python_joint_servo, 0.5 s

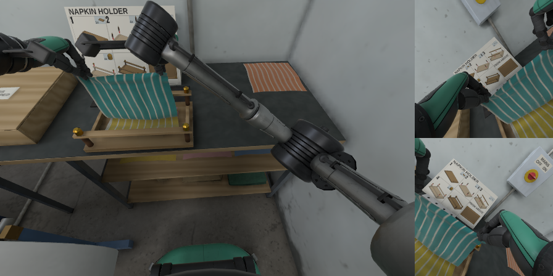R joints 66 2 -53 98 5 -91 50, 574 91 222, 35 5 -93, 93 11 36, 0, tips 16 44 125, 24 49 125, 8 50 126, -10 43 56, -22 42 51. L joints 43 72 -26 118 52 -55 35, 569 294 216, 36 -6 -93, -93 12 -36, 0, tips 14 -46 125, 24 -52 126, 5 -54 126, -10 -43 56, -22 -42 51. Torso joints 225. Base. Head -4 44. Camera 144 -6 468, 61 -5 -79, -7 -100 1
right.servo_j([1.147, 0.039, -0.928, 1.707, 0.080, -1.588, 0.877])
right.gripper.move(0.000)
right.move_thumb(0.016, 0.044, 0.125)
right.move_index(0.024, 0.049, 0.125)
right.move_middle(0.008, 0.050, 0.126)
right.move_ring(-0.010, 0.043, 0.056)
right.move_little(-0.022, 0.042, 0.051)
left.servo_j([0.753, 1.258, -0.445, 2.065, 0.908, -0.962, 0.606])
left.gripper.move(0.000)
left.move_thumb(0.014, -0.046, 0.125)
left.move_index(0.024, -0.052, 0.126)
left.move_middle(0.005, -0.054, 0.126)
left.move_ring(-0.010, -0.043, 0.056)
left.move_little(-0.022, -0.042, 0.051)
torso.move(0.225)
base.move(0.000, 0.000, 0.000)
head.move(-0.070, 0.768)

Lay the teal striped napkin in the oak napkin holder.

right.servo_j([1.086, 0.048, -0.947, 1.771, 0.088, -1.652, 0.890])
right.move_thumb(0.018, 0.069, 0.115)
right.move_index(0.021, 0.040, 0.121)
right.move_middle(0.005, 0.039, 0.120)
right.move_little(-0.021, 0.042, 0.051)
left.servo_j([0.668, 1.347, -0.440, 2.130, 0.934, -0.947, 0.656])
left.move_thumb(0.017, -0.070, 0.115)
left.move_index(0.020, -0.040, 0.121)
left.move_middle(0.005, -0.042, 0.119)
